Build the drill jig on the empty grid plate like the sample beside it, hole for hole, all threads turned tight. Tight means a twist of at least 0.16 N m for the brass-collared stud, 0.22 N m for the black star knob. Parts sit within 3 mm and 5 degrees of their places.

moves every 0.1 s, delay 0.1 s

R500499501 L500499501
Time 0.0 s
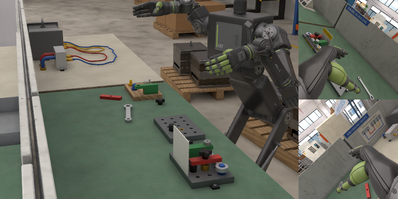C519 R493576789440518422420491559096t515488623i521606624m504606625r487607622l472604602e525543877 L558611685408531524526501597096t515512623i521394624m504394625r487393622l472396602e653658714

hold
Ri501500500r500489501l500498501
R501499501i502500500m501500500r500458494l502476507
Rm502500500r502436467l506446496
Rm502500500r503448447l507438468
Ri501500500r502475456l504461454
Rl502488462
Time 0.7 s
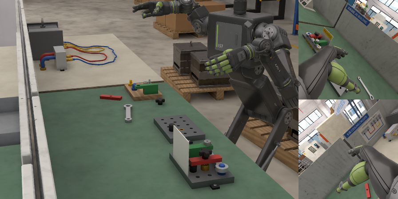C519 R493576789440518422420491559096t515488623i523606624m506606625r490540581l478542588e525543877 L558611685408531524526501597096t515512623i521394624m504394625r487393622l472396602e653658714

hold
Rr500501495l501501494
Rr500500498l500500498
R500501502500500499500r500500498
R499503503500501498500r500500498
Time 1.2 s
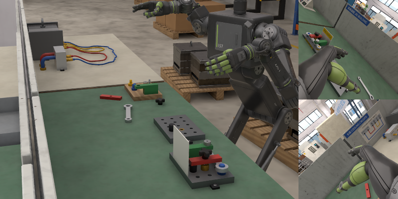C519 R493576789440518422420491559096t515488623i524605624m506606625r490539568l479539560e525543877 L558611685408531524526501597096t515512623i521394624m504394625r487393622l472396602e653658714

R498504504500501496500r500500498
R497506505500501494500r500501499e502501506
R496508507499502492500r500501499e503501507
R497511508499502490500e502502508
R497513508499502488500e501504509
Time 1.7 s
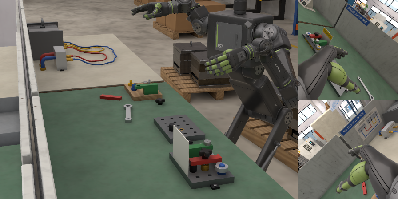C519 R492580792441525423421500561096t515488623i524605624m506606625r490540566l478539560e525544880 L558611685408531524526501597096t515512623i521394624m504394625r487393622l472396602e653658714

R497514508499502487500e501504510
R498516509498502485500e502505512
R500517509496502484500e502505513
R503518508495502482500e502506514
R505519507494501480500e502507515
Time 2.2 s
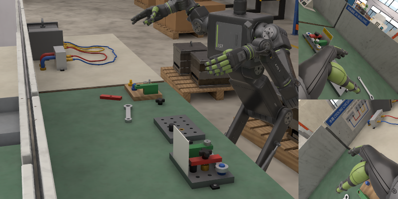C519 R491590796446537424426523563096t515488623i524605624m506606625r490540566l478539560e526547886 L558611685408531524526501597096t515512623i521394624m504394625r487393622l472396602e653658714

R507519506493501478500e502509516
R510517503491501477500e502509516
R514515501489500476500e502511517
R517512498486500475500e502512518
R519508495484500473500e501514518
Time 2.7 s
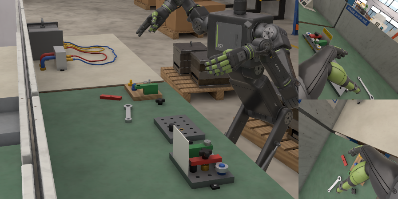C519 R497600797463544418445561557096t515488623i524605624m506606625r490540566l478539560e527552895 L558611685408531524526501597096t515512623i521394624m504394625r487393622l472396602e653658714

R520502492482499472500e501515517
R521496489479499472500e501516517
R522489487477500472500e500518517
R521481486475500472500e499519516
R518472486473501472500e499521516
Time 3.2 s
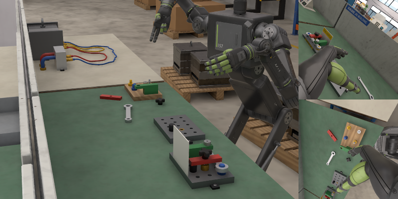C519 R509597791483525405488595528096t515488623i524605624m506606625r490540566l478539560e527560904 L558611685408531524526501597096t515512623i521394624m504394625r487393622l472396602e653658714

R513465487471502471500e498522515
R508458490469502470500e497524514
R502452493468503471500e496524513
R494448498467505470500e495526511
R486448504468507469500e495526510
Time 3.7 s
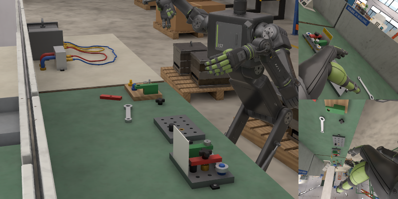C519 R513574786480481404541587475096t515488623i524605624m506606625r490540566l478539560e525572911 L558611685408531524526501597096t515512623i521394624m504394625r487393622l472396602e653658714

R477448510468508468500e494527508 L501499500
R470452515468508467500e493527506
R462459520470509466500e492527504
R456468523472510465500e491527502
R453479524475510464500
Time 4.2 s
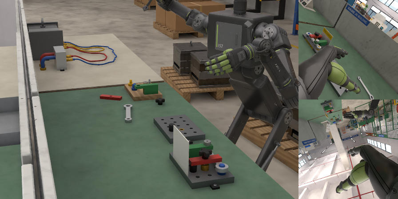C519 R496549793445457428571522433096t515488623i524605624m506606625r490540566l478539560e522586914 L559611685408531524526501597096t515512623i521394624m504394625r487393622l472396602e653658714

R451492523478509462500
R452503521480508461500e489525496
R455514517484507460500e488525494
R460525511488505459500e487524492
R468535504491502459500e487522491
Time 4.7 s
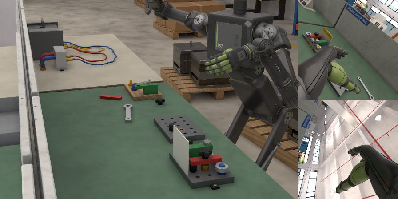C519 R468550804414491449548451427096t515488623i524605624m506606625r490540566l478539560e516598912 L558611685408531524526501597096t515512623i521394624m504394625r487393622l472396602e653658714

R477541497494500460500e487522489
R486545491498497460500e486519487 Le501499501
R496549485502494462500e485517485
R505554479507491465500e485516484
R511558476513489471500e484513481
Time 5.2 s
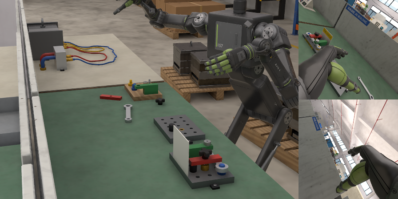C519 R459574801428544447509429430096t515488623i524605624m506606625r490540566l478539560e511607906 L558611685408531524526501597096t515512623i521394624m504394625r487393622l472396602e654658714

R514554476517487479500e485507482
R516550478519486486500e485504480
R517543482518485491500e487501482
R520539484517483493500e488499483
R523534486516482494500e489497484
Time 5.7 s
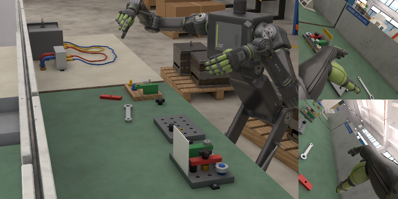C519 R469606788464582456508455411096t515488623i524605624m506606625r490540566l478539560e502610894 L558611685408531524526501597096t515512623i521394624m504394625r487393622l472396602e653658714

R525530489516482495500e489494483
R524527491515481496500e490492484
R524523494514481497500e490492482
R523519497513482497500e491492483
R522516499512482497500e492491485
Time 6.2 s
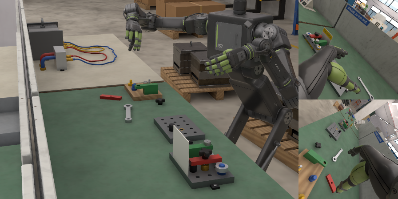C519 R482622784482594472537480409096t515488623i524605624m506606625r490540566l478539560e497607885 L558611685408531524526501597096t515512623i521394624m504394625r487393622l472396602e654658714

R520513501510483497500e493489487
R518511503509484497500e495488488 Le500499500
R517508504509485498500e496489489
R515506505508486498500e496489488
R513504505507486498500e497488490
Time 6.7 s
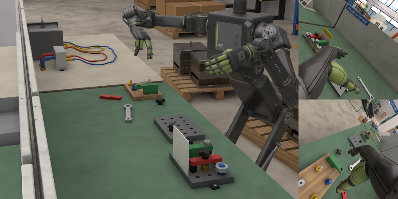C519 R492629786493599486563494422096t515488623i524605624m506606625r490540566l478539560e495601879 L558611685408531524526501597096t515512623i521394624m504394625r487393622l472396602e654658714

R511503506506488498500e497490490
R509501506505489498500e498490492
R508501506505491498500e499489494
R507500506504492498500e499492494
R506499505503493498500e499494495
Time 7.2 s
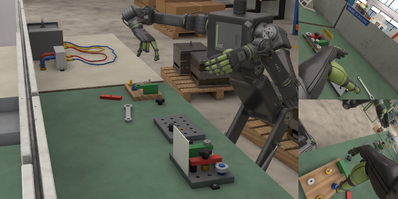C519 R497631789498600496577499436096t515488623i524605624m506606625r490540566l478539560e494595875 L558611685408531524526501597096t515512623i521394624m504394625r487393622l472396602e654658714

R505499504503494499500e499493494
R504499504502496499500e500494497
R503499503502497499500
R502499503501498499500
hold
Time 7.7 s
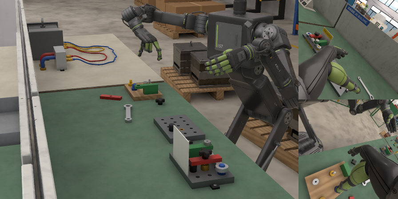C519 R499631791500600500583500444096t515488623i524605624m506606625r490540566l478539560e494593873 L558611685408531524526501597096t515512623i521394624m504394625r487393622l472396602e654658713

R501499501
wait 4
R501498501
hold
hold
hold
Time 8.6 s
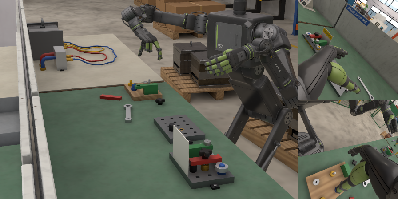C519 R499631791500600500583500444096t515488623i524605624m506606625r490540566l478539560e494593873 L558611685408531524526501597096t515512623i521394624m504394625r487393622l472396602e654658713

R501506501t500509501i500488501m500491500
R501514501t500512501i500485501m500488500
R501517501t500513501i500487500m500488500
R501517501500499501500t500512500i500489500m500488500
R501517501t500511500i500495500m500488500
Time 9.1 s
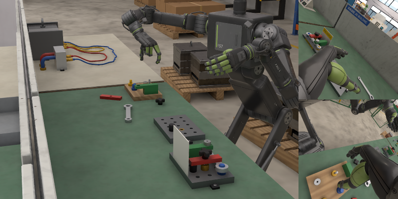C519 R499637792500600500583500444074t515502624i524589625m506592625r490540566l478539560e494596874 L558611685408531524526501597096t515512623i521394624m504394625r487393622l472396602e654658713

R501517501t500505500i500495500m500495500
R501516501t500505500i500497500m500495500
R501515500t500506500i500496500l501500499e500503501
R501509501t500502500i500499500l501500500
Rt500506500i500496500m500496500r500500499l500500499
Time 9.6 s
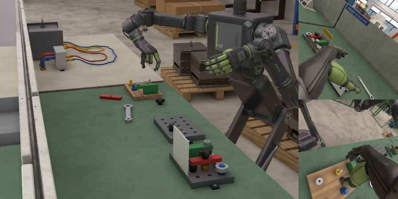C519 R499646792500600500583500445056t515512624i524582625m506583625r490540566l479539559e494598874 L558611685408531524526501597096t515512623i521394624m504394625r487393622l472396602e654658713

Rt500499500i500501500m501500500r500500501l500500501
Ri500501500r500500501
R501501500t500504500i500495500m500495500
R500511497t500505500i500495500m500495500
R499522495i500495500m500495500l500500499
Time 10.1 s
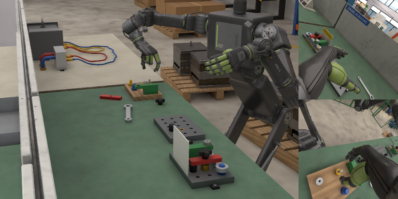C519 R499648791499600500583501445048t515515624i524578625m506579625r490540567l479539560e493599874 L559611685408531524526501597096t515512623i521394624m504394625r487393622l472396602e654658713

R499527495t500504500i500495500m500495500r500500499
R499526496500500499500t500504500i500495500m500495500
R499523498t500504500i500495500m500495500e499507496
R500520499t500504500i500495500m500495500e499504497
R501517500t500504500i500495500m500495500
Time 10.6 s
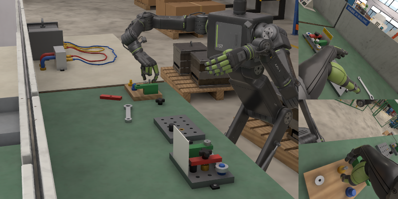C519 R498661789501600500583500444036t515521624i524572625m507572625r490540566l478539559e493603871 L558611685408531524526501597096t515512623i521394624m504394625r487393622l472396602e654658713

R501515500t500504500i500495500m500495500
R501512500t500504500i500495500m500495500
R501508501t500505500i500495500m500495500
R501503501t500505500i500495500m500495500
Rt500505500i500495500m500494500
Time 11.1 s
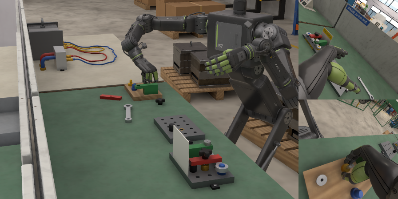C519 R498667789501600500583500444022t515527625i524564626m507564626r490540566l478539559e492605870 L558611685408531524526501597096t515512623i521394624m504394625r487393622l472396602e654658714

Rt499500500i500494500m500499500
Rt500503499i500498499m500498499
Rt500509498i499498499m500497498r500500499l501500499
Rt501513497i499497498m499495498r500500497l501500497
Rt501510498i499497499m500496499
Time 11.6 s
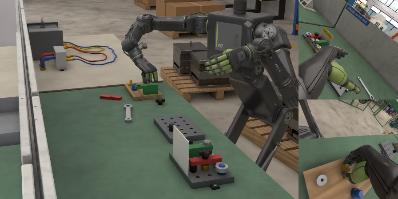C519 R498667789500600500583500444020t515528625i524562625m506563625r490540565l479539558e492605870 L558611685408531524526501597096t515512623i521394624m504394625r487393622l472396602e654658714

Ri500496499r500500497
R501496500m500495498r500500497l501501498
R501493500t501509498i499495499l501501498
R500489501r500500497l500501498
R501485500t501510497r500500497l500500498
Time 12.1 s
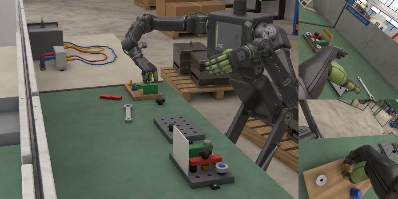C519 R498665789500600500583500444019t515528625i524562626m506563625r490540561l479540555e493605871 L558611685408531524526501597096t515512623i521394624m504394625r487393622l472396602e654658714

R502477498l500500498
R504471493t501511497i499495498m500494498r500501497l500501498
R509469481499500501500t501512497i499494498l500501498e497487486
R515472469498500502500e496484478
R519480461r500501499l500501499
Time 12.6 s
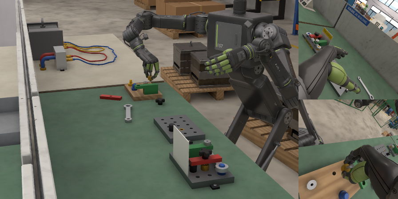C519 R502651781499600499583500444019t516528624i523562625m507563626r490541557l478541552e492599866 L558611685408531524526501597096t515512623i521394624m504394625r487393622l472396602e654658714

R521490457
R520498458
R517504464501500499500t500512497r499502499
R513507473
R509509483e501501481
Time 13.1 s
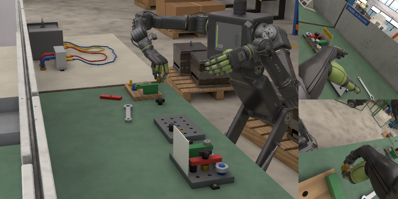C519 R512651761500600500583500445019t515528624i523562625m507563626r490543556l478542551e491599846 L559611685408531524526501597096t515512623i521394624m504394625r487393622l472396602e654658713

R505506493500500500500
hold
hold
hold
hold
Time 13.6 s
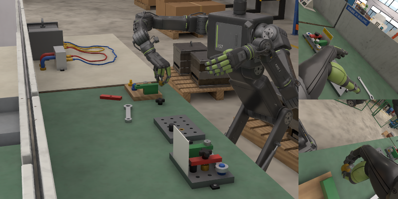C519 R513653759500600500583500445019t515528624i523562625m507563626r490543556l478542551e491599844 L559611685408531524526501597096t515512623i521394624m504394625r487393622l472396602e654658713

R500499501
hold
R499499502
hold
R500499501
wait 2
B501502500
B505507500
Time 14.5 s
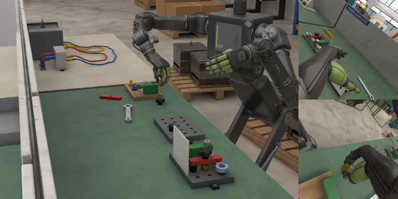C519 R512653759500600500583500445019t515528624i523562625m507563626r490543556l478542551e491599844 L559611685408531524526501597096t515512623i521394624m504394625r487393622l472396602e654658713

B510516500
B515525500
B519532500
B524539500
B528545500
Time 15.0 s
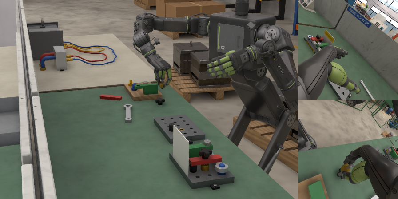C519 R515653746500600500583500445019t515528624i523562625m507563626r490543556l478542551e494599827 L561611672408531524526501597096t515512623i521394624m504394625r487393622l472396602e656658697

B531551500
B533555499
B535558499
B535558500
B536559500
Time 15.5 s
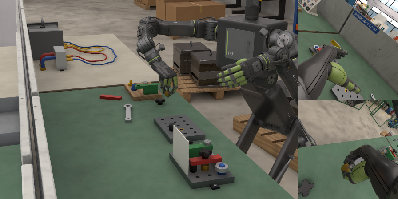C519 R520653713500600500583500445019t515528624i523562625m507563626r490543556l478542551e500599794 L566611638408531524526501597096t515512623i521394624m504394625r487393622l472396602e662658663

B536559500
B535557500
Rt502512497m499493497 B532554500
B530550500
B527544500
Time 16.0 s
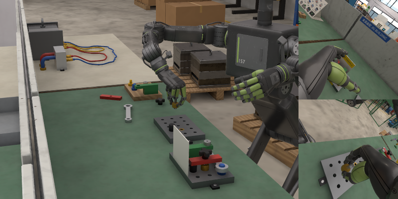C519 R527653678500600500583500445019t515528624i523562625m506563625r490543556l478542551e506599760 L572612603408531524526501597096t515512623i521394624m504394625r487393622l472396602e668658629

B523537500
B519531499
B514523499
B509514500
B504506501
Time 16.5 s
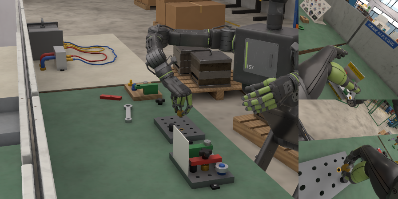C519 R530653658500600500583500444019t516528624i523562625m506562625r490543556l478542551e509599743 L576612583408531525526500597096t515512623i521394624m504394625r487393622l472396602e671658611

hold
hold
hold
Rt500512497m500494498
hold
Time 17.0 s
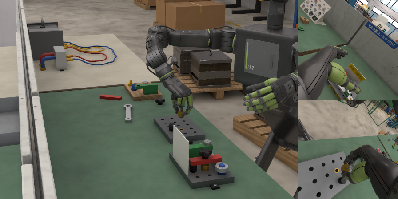C519 R530653658500600500583500444019t516528624i523562625m506562625r490543556l478542551e509599742 L576611584408531524526501597096t515512623i521394624m504394625r487393622l472396602e671658611

hold
hold
hold
R502507502
R503516502
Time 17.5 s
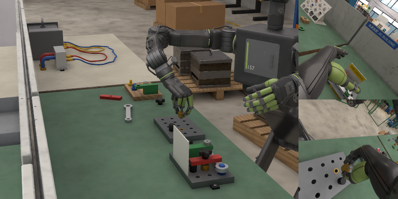C519 R530653657500600500583500444019t516528624i523562625m506562625r490543556l478542551e509599742 L576611583408531524526501597096t515512623i521394624m504394625r487393622l472396602e671658611

R504518503
R503513503
R502506502
R501501501
hold
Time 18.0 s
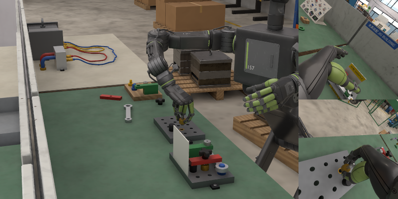C519 R531661658500600500583500444019t516528624i523562625m506562625r490543556l478542551e509603742 L576611583408531524526501597096t515512623i521394624m504394625r487393622l472396602e671658611

hold
R500502501
R499505501
R499507501
R500507501t499512497
R500505501
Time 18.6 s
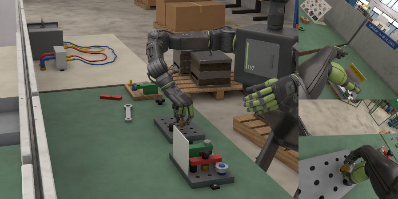C519 R531663658500600500583500444019t515528624i523562625m506562625r490543556l478542551e509604742 L576611583408531524526501597096t515512623i521394624m504394625r487393622l472396602e671658611

R500504501
R500503501
R501503501499501500500
R501501500499509500500e499497506
R500501500500519500500
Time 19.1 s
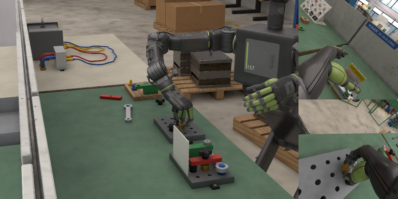C519 R531665658500600500582500443019t514527624i523561625m506561625r490543556l478542551e508605743 L576611583408531524526501597096t515512623i521394624m504394625r487393622l472396602e671658611

R500501500500523500500
R500501500500524500500t502513497m500496499e500489512
R500501501500524500500
R500500501500523500500
R500498501500515500500
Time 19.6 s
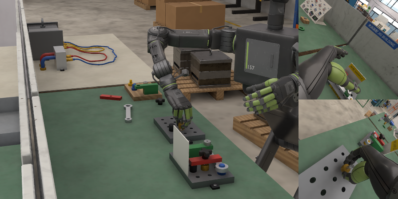C519 R530665658500600500552500415019t514527624i523561625m506561625r490543556l478542551e508599750 L576611583408531524526501597096t515512623i521394624m504394625r487393622l472396602e671658611

R500496501
R500496500t503514497
R500496500
hold
hold
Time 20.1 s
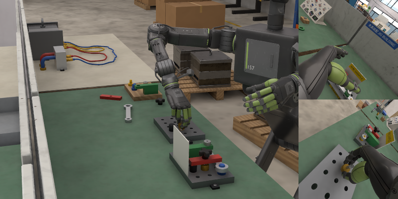C519 R530665658500600500545500410019t515528625i523562625m506562625r490543556l478542551e508598751 L576611583408531524526501597096t515512623i521394624m504394625r487393622l472396602e671658611

R500499501t502510498i499496499m500496499
R498500502t501503499i500499499m500499499
R490500499t500499500i500501500m500501500
R484501494t499496500i500503500m500503500
R495501492m500504500
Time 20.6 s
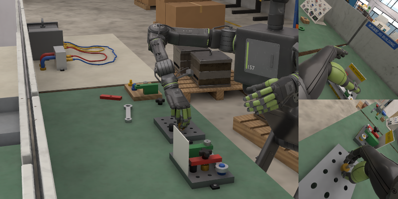C519 R528665657500600499544499410021t515528625i524565626m506562625r490543556l478542551e508599750 L576611583408531524526501597096t515512623i521394624m504394625r487393622l472396602e671658611

R514501494e500495491
R524499503t500501500i500502500m500503500r500498504l501498503e501489496
R523498514r500499504e501491508
R514499521t506507499m500501500
R499498520t505508499r500500502l500500502
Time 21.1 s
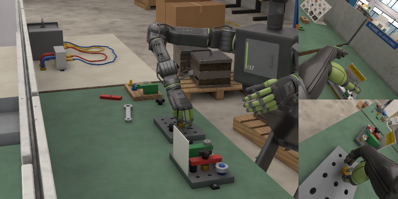C519 R534665658500600500545500410029t513523625i524567626m506567626r490542559l479540554e509596751 L576612583408531524526501597096t515512623i521394624m504394625r487393622l472396602e671658611

R483500511t502502500r500500502l500499502
R476501500t500501500l501499503
R477502489t499499500m499493498r500500502l501499502
R485502483m499489497r500500502
R500501485i498493499m500495499l500500501
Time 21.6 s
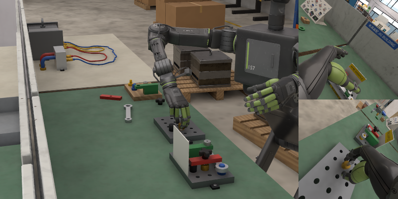C519 R528665659500600499545499411029t515527624i525573626m506570626r490542562l479539557e508599752 L576611583408531524526501597096t515512623i521394624m504394625r487393622l472396602e671658611

R516499491i499496499m500499500r500499501e500493487
R525498503i500499500m500502501r500500501l500500502e501488497
R524498513t502502500r500500502e501491507
R515500520t507506500r500500502
R499498519t506508499r500499501
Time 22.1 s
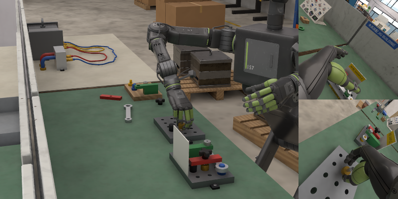C519 R533666658500600500545500410030t511521625i524566626m506567625r490541564l478539559e509596749 L575612583408531525526501597096t515512623i521394624m504394625r487393622l472396602e671658611

R483499511t501502500r500499501
R475500500
R476501489m500493498
R485501483i499498499m500489497
R500501485i498493499
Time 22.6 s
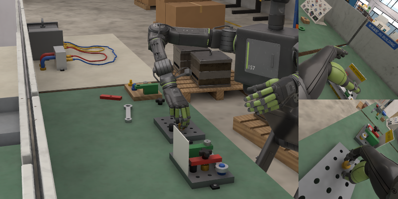C519 R527666658500600500545500411028t516527625i525572627m506568626r490540566l478539559e508599750 L576611583408531524526501597096t515512623i521394624m504394625r487393622l472396602e671658611

R516500490i499496499m500499500e501492486
R525498502i500499500m500502501e501489496
R524498514i500501500
R515499520t507506499m500501500
R499500520t505508499
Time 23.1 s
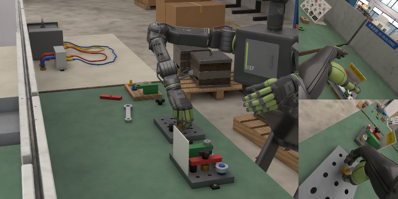C519 R534666659500600500545500411028t513524625i524566625m507567626r490540566l478539559e509596751 L576611583408531524526501597096t515512623i521394624m504394625r487393622l472396602e671658611

R483499511t501502500
R475500500
R476501489t499499500m499493498
R484501483m498489498
R500501484i498493499m499494499e500496480
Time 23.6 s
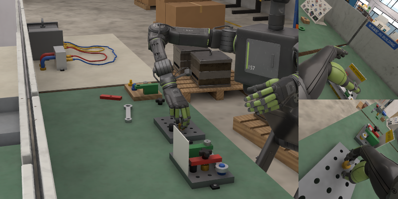C519 R527666658500600500545500411028t515527625i525572626m507568625r490540566l478539559e508599750 L576611583408531524526501597096t515512623i521394624m504394625r487393622l472396602e671658611

R517499490m500499500e501491485
R525498503i500499500m500501500e501491497
R524498514m500502500e500496510
R515499520t507506500e500499517
R499499519t506507499e501500517
